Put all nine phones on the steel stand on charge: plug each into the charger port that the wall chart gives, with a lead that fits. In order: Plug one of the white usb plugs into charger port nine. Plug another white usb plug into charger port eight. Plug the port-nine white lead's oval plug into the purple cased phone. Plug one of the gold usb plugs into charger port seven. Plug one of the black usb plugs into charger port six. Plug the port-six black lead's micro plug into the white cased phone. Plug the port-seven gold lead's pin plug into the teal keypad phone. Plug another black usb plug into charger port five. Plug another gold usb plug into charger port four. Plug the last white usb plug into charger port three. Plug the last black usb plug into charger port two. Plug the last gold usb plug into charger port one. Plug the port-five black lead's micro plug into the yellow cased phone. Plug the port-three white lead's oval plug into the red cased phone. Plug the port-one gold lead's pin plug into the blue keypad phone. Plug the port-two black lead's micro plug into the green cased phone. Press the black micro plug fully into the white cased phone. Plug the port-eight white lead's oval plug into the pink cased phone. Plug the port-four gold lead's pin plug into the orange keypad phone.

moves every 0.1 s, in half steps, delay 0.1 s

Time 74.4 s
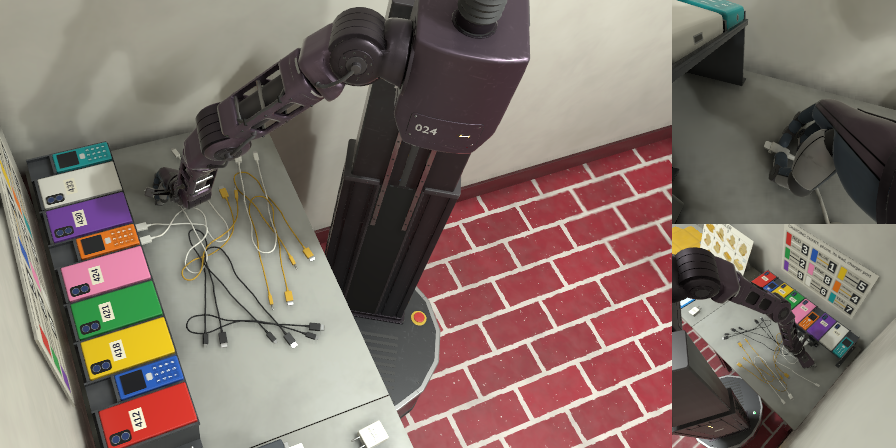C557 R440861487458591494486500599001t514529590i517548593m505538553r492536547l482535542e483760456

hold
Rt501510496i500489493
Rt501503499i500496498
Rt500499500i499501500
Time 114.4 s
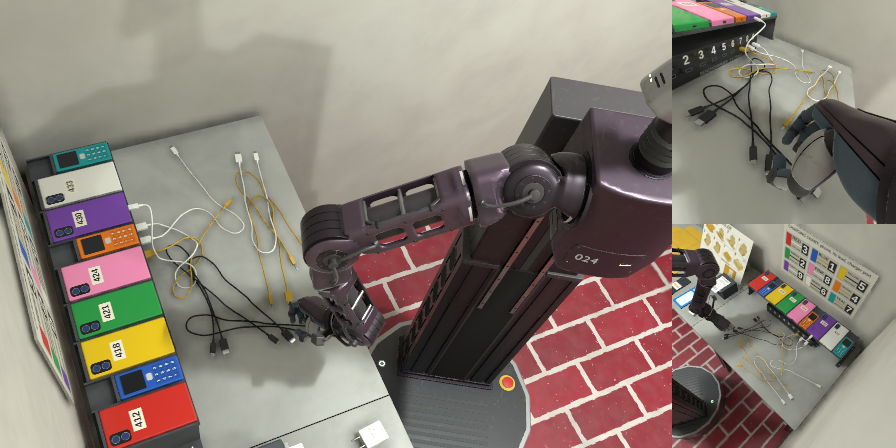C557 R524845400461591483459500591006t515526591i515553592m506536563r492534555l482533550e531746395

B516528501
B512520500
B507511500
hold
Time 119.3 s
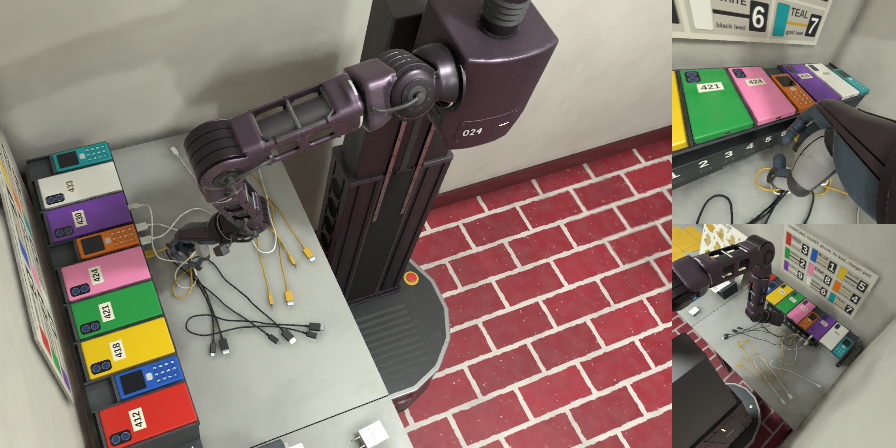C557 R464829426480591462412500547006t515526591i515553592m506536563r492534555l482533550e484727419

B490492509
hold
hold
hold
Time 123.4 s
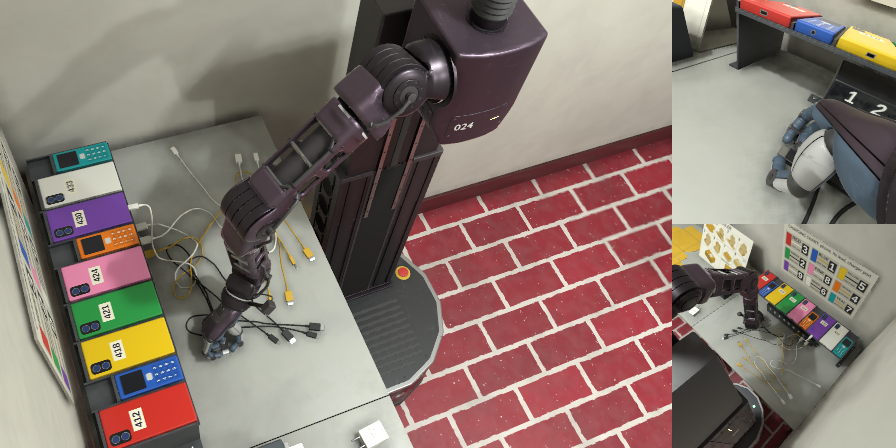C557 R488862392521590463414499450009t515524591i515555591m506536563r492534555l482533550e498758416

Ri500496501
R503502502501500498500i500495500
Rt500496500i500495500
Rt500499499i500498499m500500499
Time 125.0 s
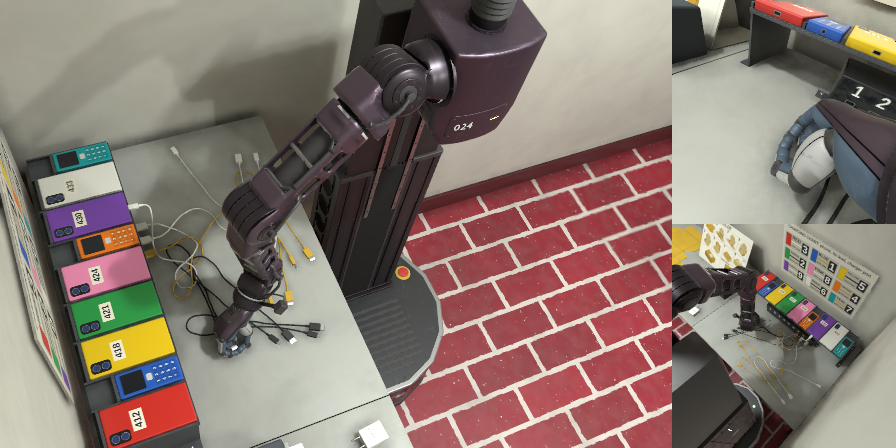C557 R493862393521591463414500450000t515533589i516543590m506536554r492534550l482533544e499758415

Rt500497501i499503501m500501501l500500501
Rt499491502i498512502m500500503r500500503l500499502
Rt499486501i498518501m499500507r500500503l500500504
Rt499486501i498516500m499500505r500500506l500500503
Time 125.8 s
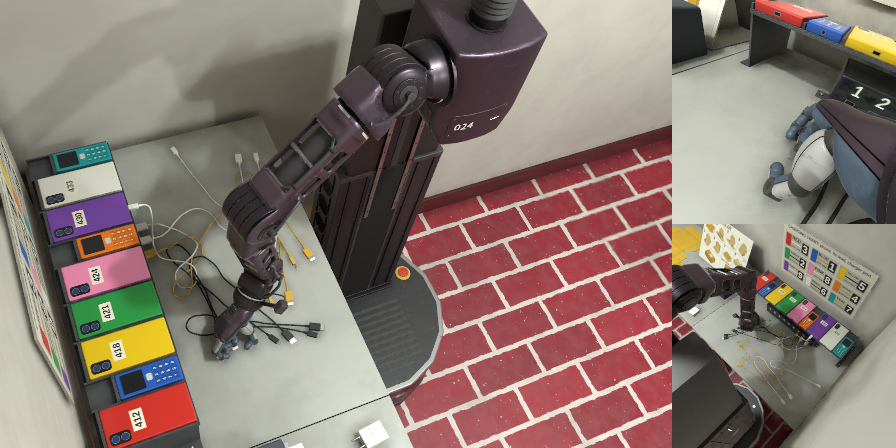C557 R494862393521591463414500450021t514516591i513564591m505536561r492534555l482533548e499758415

Rl500500501
Rt501499500l500500501
Rt500501500l501500501
R501500498l501500501
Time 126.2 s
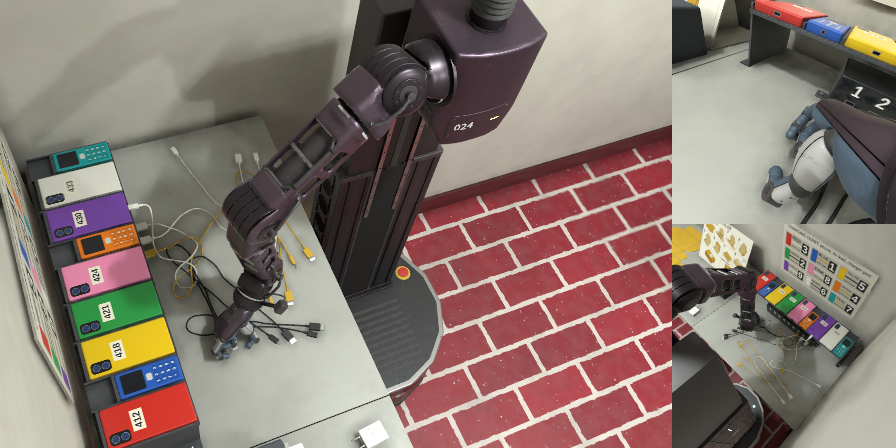C557 R494862393521591463414500450024t514513590i514563591m505537562r491534557l482533549e499758415

R500492500500502500500t500502500r500501500
R499480502t500502500l500500501
R494466508500506500500t500502500r501500499
R489456517500508500500
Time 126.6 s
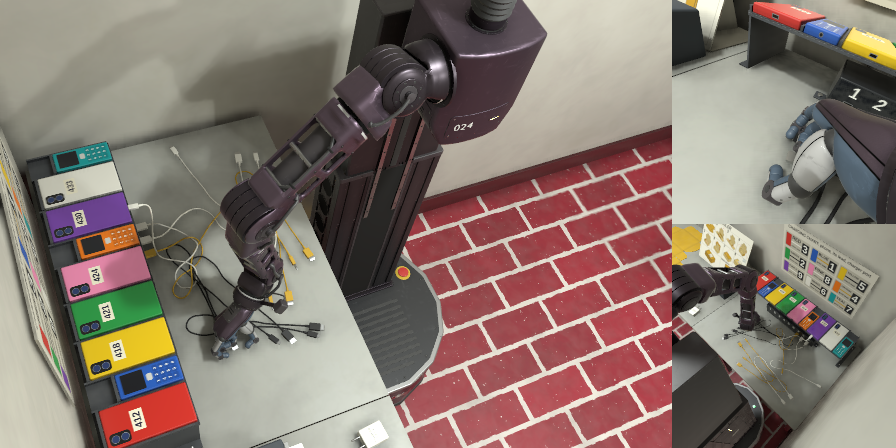C557 R493860393521591463413500450022t514515590i514563591m505537562r491534557l482533550e497757415

R478448529500510500500r500500499
R469444542500510500500r500500499
R463448548500512500500
R466460544500512500500
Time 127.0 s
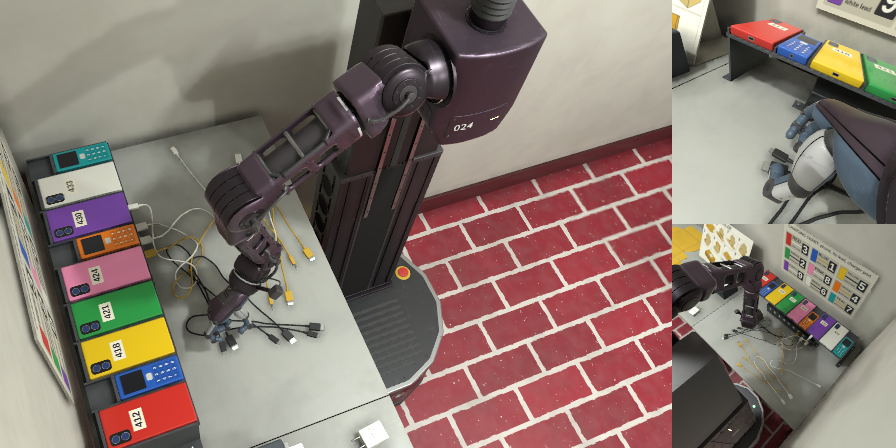C557 R489850399518591462410500456021t514516590i514563591m505537562r492534556l482533550e491748415

R475476534500512500500
R486492522500512500500
R492498512
hold
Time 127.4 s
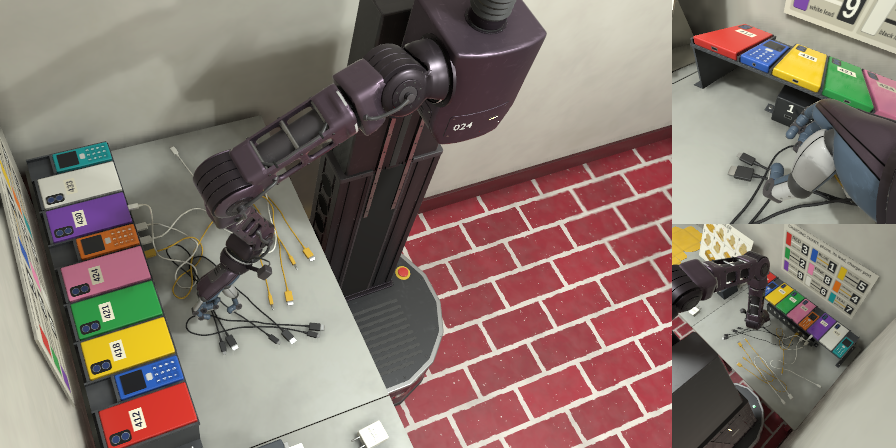C557 R483844406515591461407500464021t514516590i514563591m505537562r492534556l482533550e487743417

hold
R503500499
hold
hold
hold
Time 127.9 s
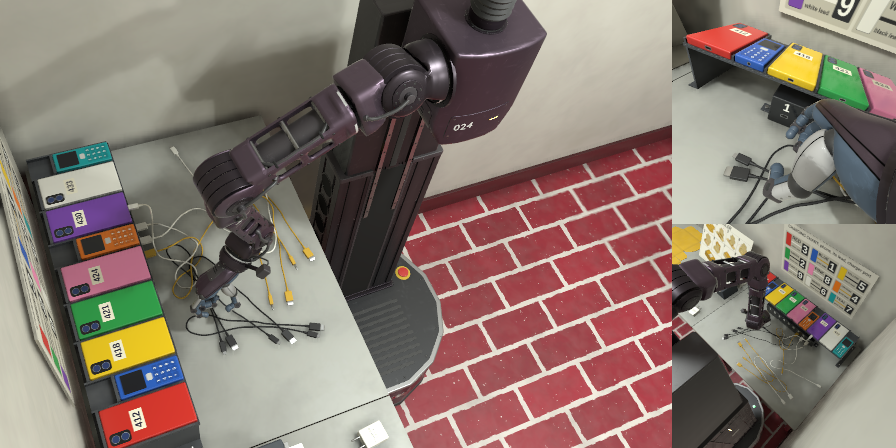C557 R482844407515591461406500465021t514516590i514563591m505537562r492534556l482533550e487743417

R504500498
hold
hold
hold
R513506487507496497500t501505500i501495500
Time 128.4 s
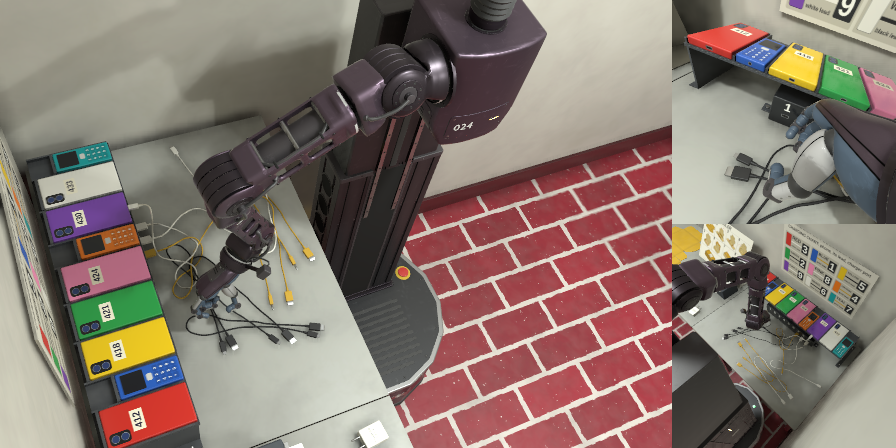C557 R483844406515591461406500465021t514516590i514563591m505537562r492534556l482533550e487743417

R524516475512492493500
R532532466517488492500
R532544466523486491500i500498500
R526548476520488492500t500499500i500498500r500500499
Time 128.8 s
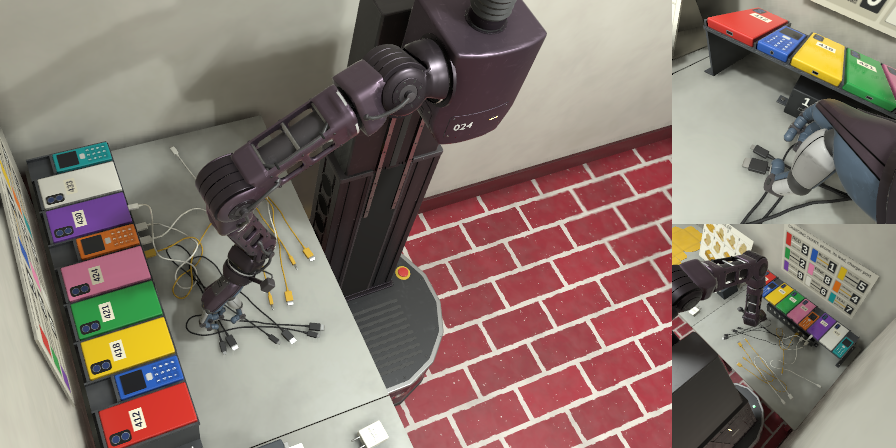C557 R487849402521593470409508460014t514521590i514558591m505537562r492534556l482533550e488744416

R517546485514490493500t500501500i500499500
R509538494509494497500t499500499i500498499
R504528498t500501500i500500501
R502518501
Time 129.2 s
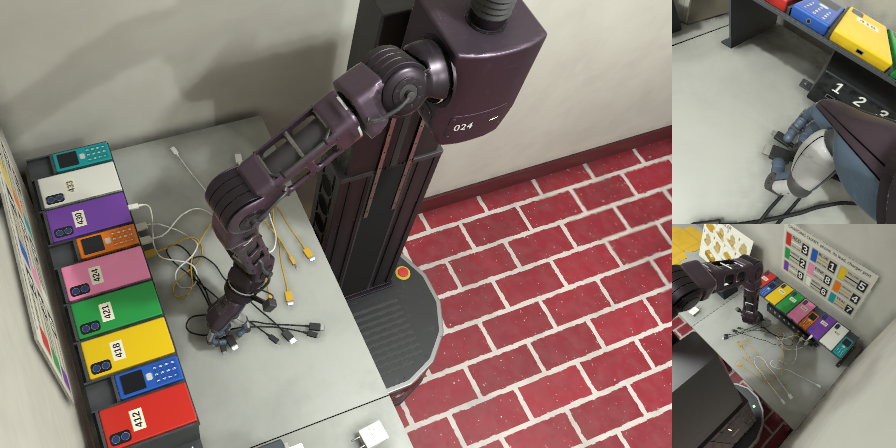C557 R490858399526594480412515456012t514521590i514556591m505537562r492534555l482533550e492748414

R500510500i500501501
R498506499
R495504497
R490504493i499503502
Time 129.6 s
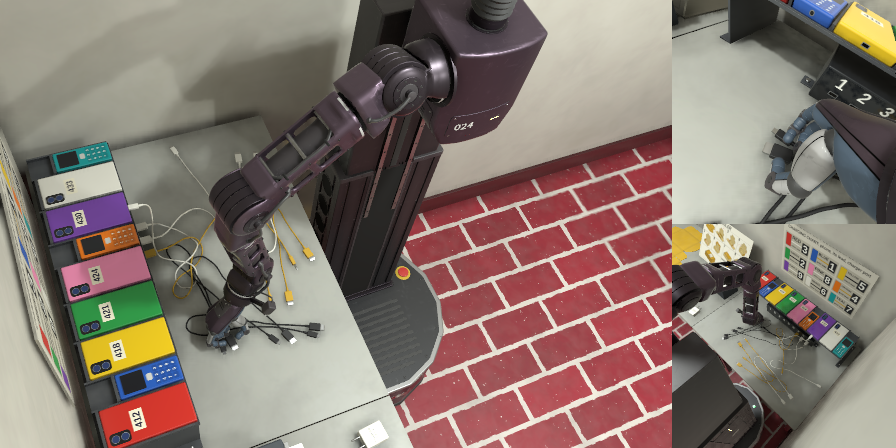C557 R490860399526595480412515456011t514522590i515554590m505537562r492534555l482533550e493751414

R485502490i499505502
R483502489i498506503
R482502488
R487502491i499505503
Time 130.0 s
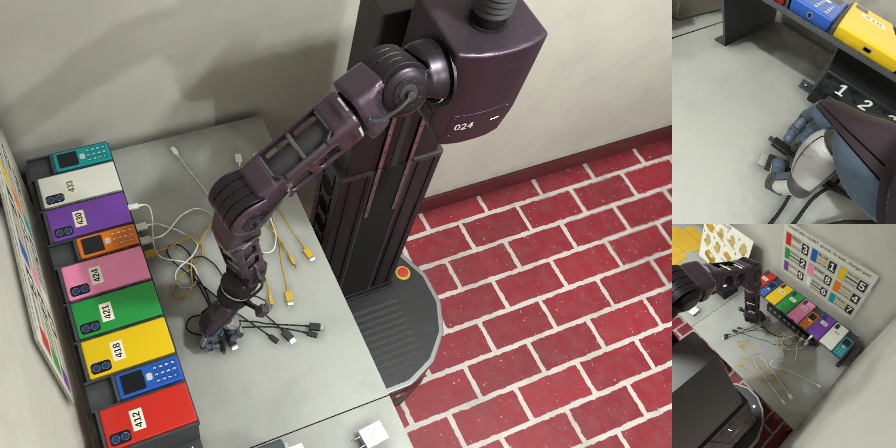C557 R486860397526595481412515456012t514522590i514557591m505537562r492534555l482533550e493750414

R492498494i500499500
R498496499497498501500
R500492500494498501500i500498499
R501486503492496502500i500499499
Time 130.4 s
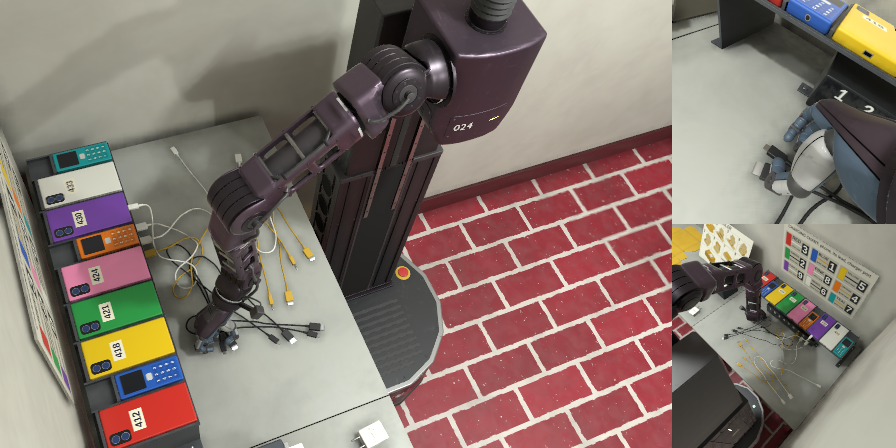C557 R484860396526594480412515455013t515522590i514558592m505537562r492534555l482533550e493750414

R501480506489494505500
R503476514484490506500
R507472522479486506500
R509474526479486506500
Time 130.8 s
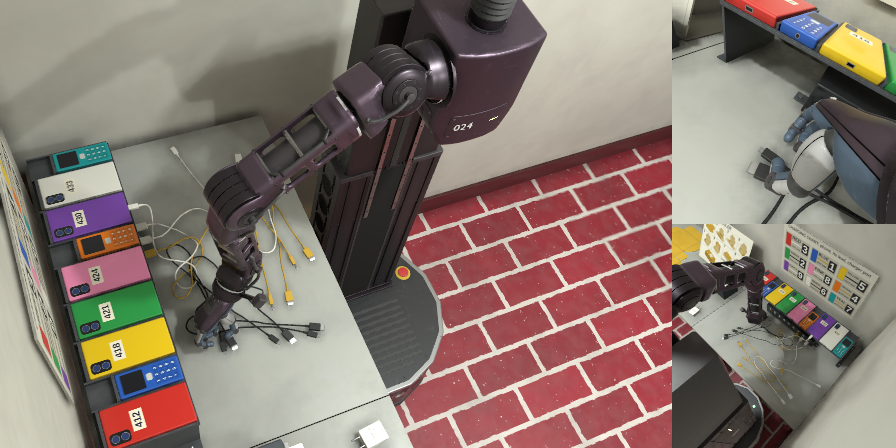C557 R484856398525593473414508449013t514522591i514557592m505537562r492534555l482533550e491749416

R508480527482490505500
R508488527489494502500
R507492522
R504496512
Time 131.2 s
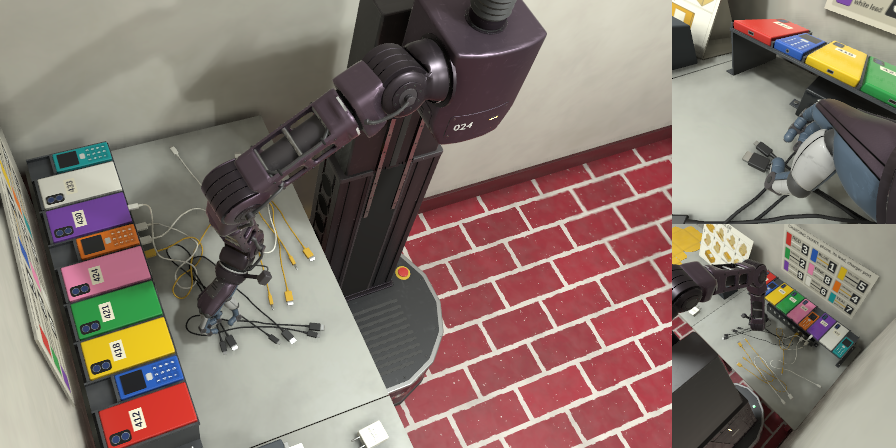C557 R486852403524590465418500443013t514522591i514557592m505537562r492534555l482533550e490750419

hold
hold
hold
R509502494505506503500
R516506487512512508500
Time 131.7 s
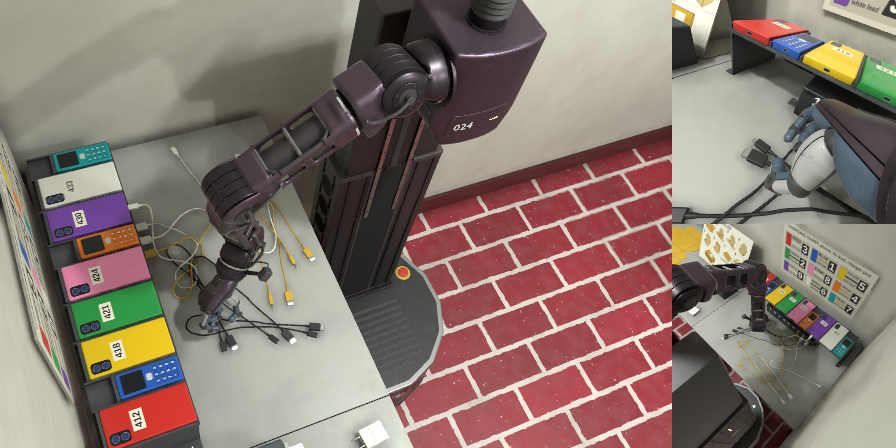C557 R486852404524590465418500443013t514522591i514557592m505537562r492534555l482533550e490750419

R522514481517518511500
R522520481518522512500
R520522484517520511500
R514520490515516510500
